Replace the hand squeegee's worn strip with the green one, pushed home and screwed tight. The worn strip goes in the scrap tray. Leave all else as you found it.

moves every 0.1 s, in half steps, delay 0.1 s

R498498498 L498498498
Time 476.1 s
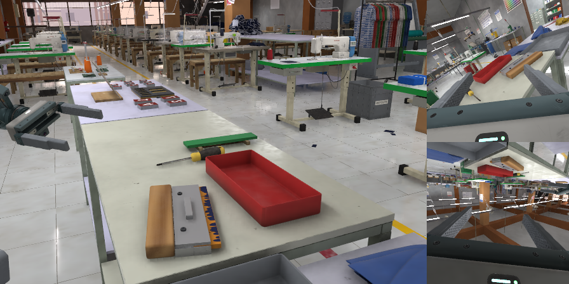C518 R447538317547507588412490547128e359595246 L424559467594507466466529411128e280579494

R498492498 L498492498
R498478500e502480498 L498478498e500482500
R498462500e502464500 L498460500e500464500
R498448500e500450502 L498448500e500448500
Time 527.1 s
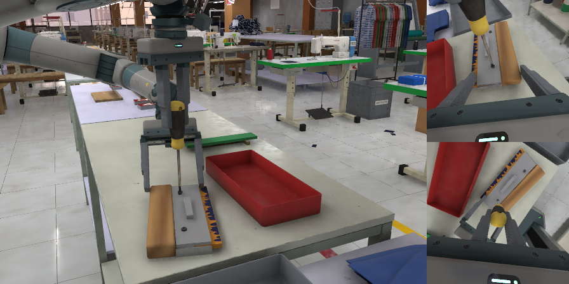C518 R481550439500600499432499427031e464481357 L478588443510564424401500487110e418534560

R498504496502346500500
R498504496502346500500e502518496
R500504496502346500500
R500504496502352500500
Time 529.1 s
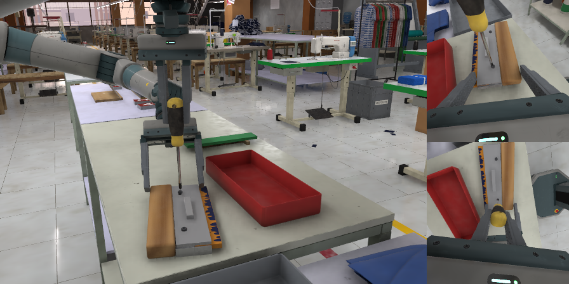C518 R482549440500600500401500517031e463477357 L478588443510564424401500487110e418534561

R504498498498656498500
R502498498500656498500e496478506
R500498496500658498500
R500496496500658500500
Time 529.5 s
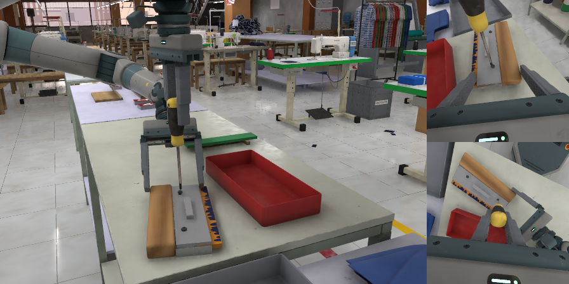C518 R483549440500600500441500581031e463474357 L478588443510564424401500487110e418534561

R498496496500656500500e494478504
R498498494500654500500
R496498496500650500500
R494498496500650500500e494476506
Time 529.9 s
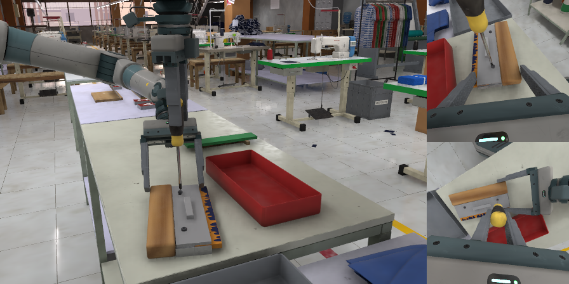C518 R483549439500600500535500594031e461470357 L478588443510564424401500487110e418534561

R494500496500636500500
R496508498500594500500
R496514500498536500500
R498512502498462500500
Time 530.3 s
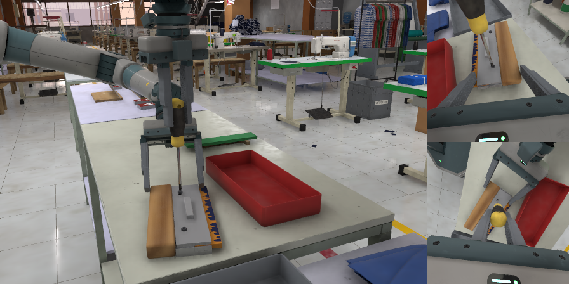C518 R483549438500600500584500554031e460466357 L478588443510564424401500487110e418534560

R500506506500404500500
R500504506500368500500e510526504
R500504506500354500500
R498504506500348500500
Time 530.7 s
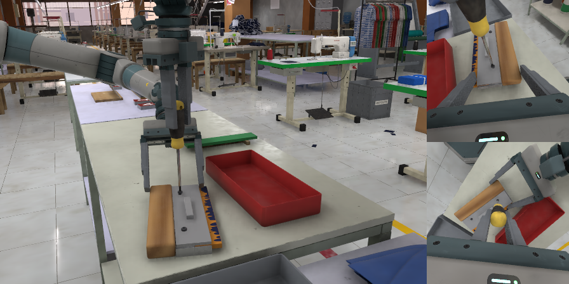C518 R483550439500600499552501585031e461469358 L478588443510564424401500487110e418534560

R498504506500346500500e510526502
R496504506502346500500
R496504504502346500500
R494504504500346500500e508524502
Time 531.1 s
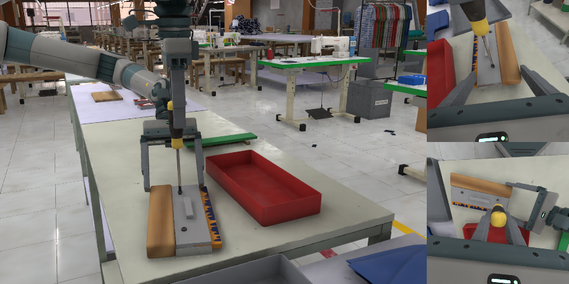C518 R483550439500600499481501598031e462472358 L478588443510564424401500487110e418534560

R494504504500346500500
R494504504500346500500e506520502
R494504502500346500500
R494504500502346500500
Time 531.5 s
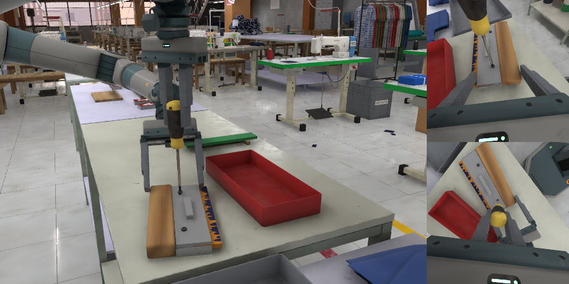C518 R482550440500600499408500540031e463475358 L478588443510564424401500487110e418534560

R494504498502346500500e504522496
R494504498502346500500
R494504498502346500500
R494504498500346498500e504520496
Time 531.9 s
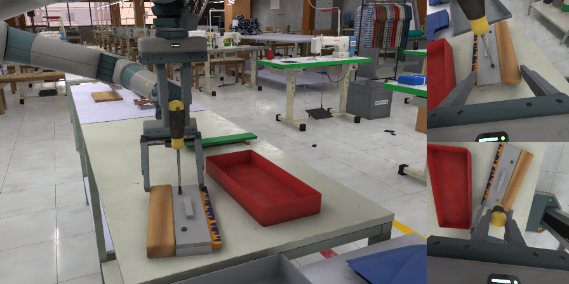C518 R481550440499600500409499458031e464478357 L478588443510564424401500487110e418534560

R494504496500346498500
R496504496502344500500
R498504496502344500500e502520496
R500504496502346500500
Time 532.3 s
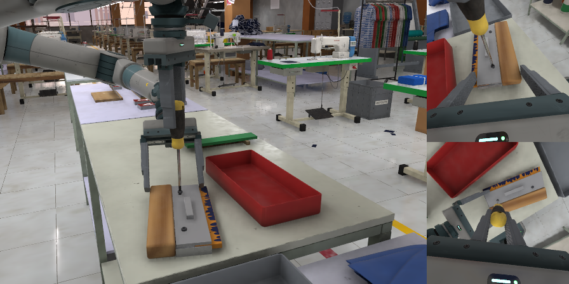C518 R481550439500600499473499404031e464481356 L478588443510564424401500487110e418534560

R500504496502346500500
R500504496502356500500e502520496
R500504498502398500500
hold
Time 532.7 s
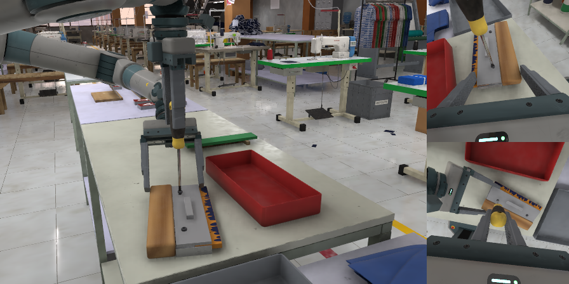C518 R481550438499600499552500415031e464484355 L478588443510564424401500487110e418534560

R498504502500476498500
hold
hold
R498504502502500500500
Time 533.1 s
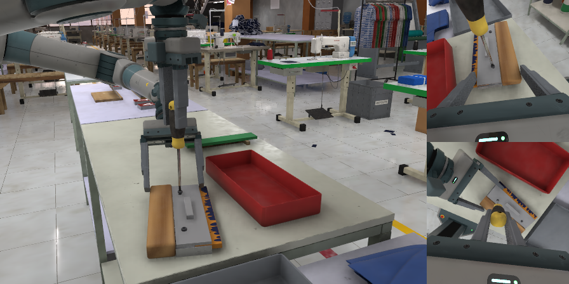C518 R481550438500600499565499424031e464484355 L478588443510564424401500487110e418534560

R498496502502508500500
R496486502502524500500
R496486504500562498500
R494486504500602498500e498484502
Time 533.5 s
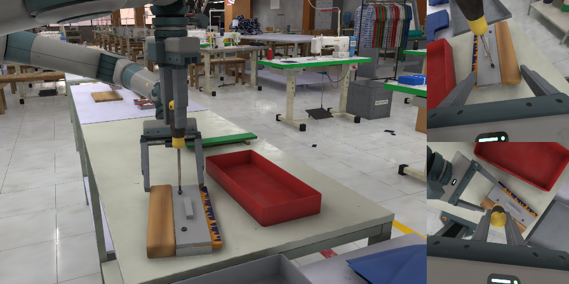C518 R481549438500600500559500419031e464484355 L478588443510564424401500487110e418534561

R494492504500630500500e498482504
R494496506500644500500e500484508
R498496506500648500500
R498498506500648500500e500484510
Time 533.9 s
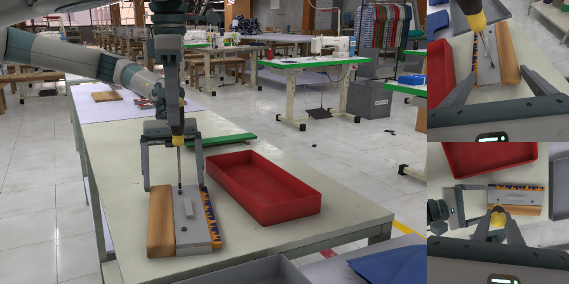C518 R481548439500600500492500400031e464481356 L478588443510564424401500487110e418534561

R500498506500648498500
R500496506500650498500
R500496506500650498500e500484508
R500498504500650500500
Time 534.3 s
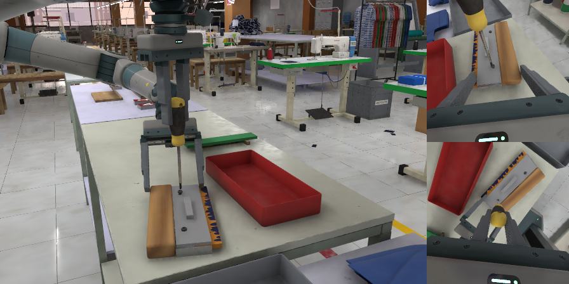C518 R481548440500600500421500439031e463478357 L478588443510564424401500487110e418534561

R502498504500650500500e498480508
R502498502500652498500
R504496500500654498500
R504496500500656498500e496480506
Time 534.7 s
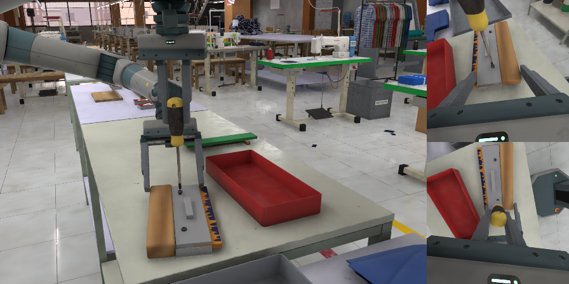C518 R482549440500600500402500519031e463475357 L478588443510564424401500487110e418534561

R504496498500656498500
R502498498500656500500
R500498496500658500500e496480504
R500498496500658500500
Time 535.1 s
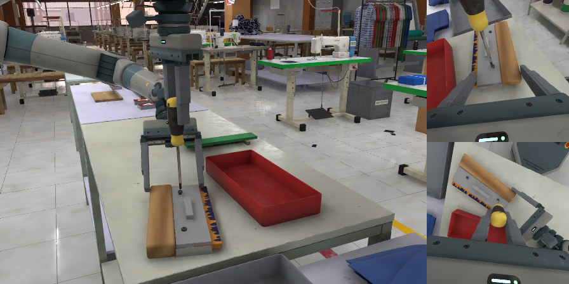C518 R483548440500600500452500588031e462472358 L478588443510564424401500487110e418534561

R498496494500656498500
R498496496500652498500e492474504
R496496496500650498500
R494498496500650500500
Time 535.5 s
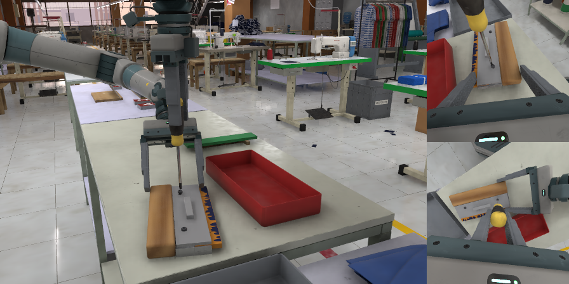C518 R483549439500600500537500593031e461468357 L478588443510564424401500487110e418534561

R494502496500632500500
R494510498500590500500
R496516500500528500500
R498512502500456500500e508512508
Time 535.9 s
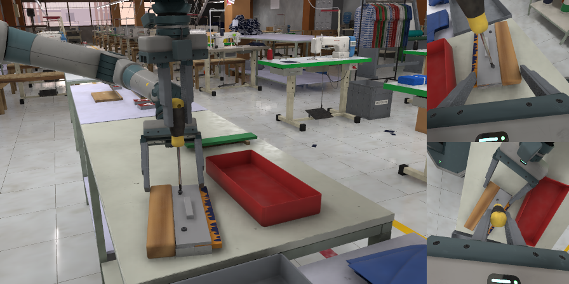C518 R483549438500600500586500551031e460465357 L478588443510564424401500487110e418534561

R500506504500400500500e510520506
R500504506500366500500
R500504506500352500500e510524504
R498504506500348500500
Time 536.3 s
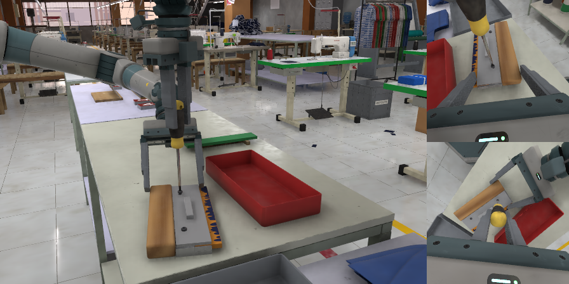C518 R483550438500600500559500581031e461467358 L478588443510564424401500487110e418534560

R498504506500346500500
R496504506500346500500
R496504506500346500500e510526502
R494504504500346500500
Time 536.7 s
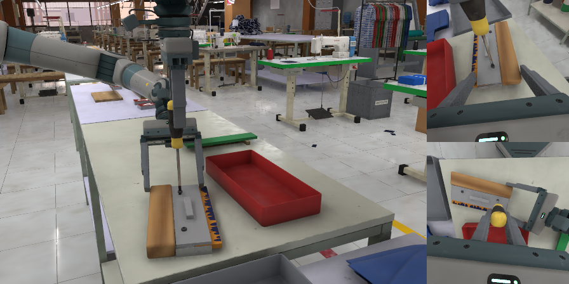C518 R483550439500600499478500598031e462471358 L478588443510564424401500487110e418534560

R494504502500346500500
R492504502500346500500e506524498
R492504500502346500500e504520498
R492504500500346500500
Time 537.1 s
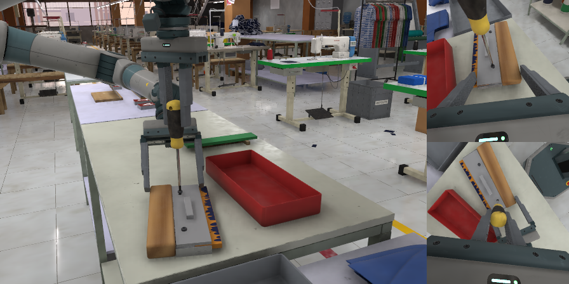C518 R482550440500600499412500548031e463474358 L478588443510564424401500487110e418534560

R494504498500346500500
R494504498500346500500
R494504496500346500500e504524494
R494504496500346500500
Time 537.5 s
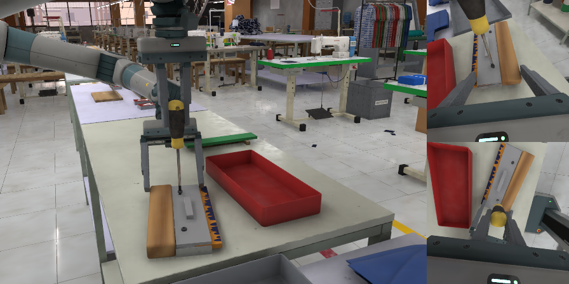C518 R481550440500600499411499455031e463477357 L478588443510564424401500487110e418534560

R496504496500346500500
R496504496500346500500e504522496
R498504494500346500500
R498504494502346500500e502520496
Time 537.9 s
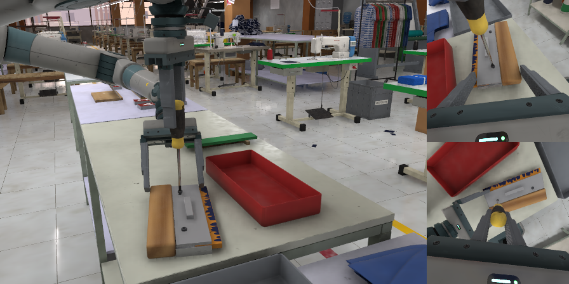C518 R481550439500600499465499406031e464480356 L478588443510564424401500487110e418534560

R500504494502346500500
R500502496500362500500
R500492498500414500500e502506502
R498486500500480500500e500492504
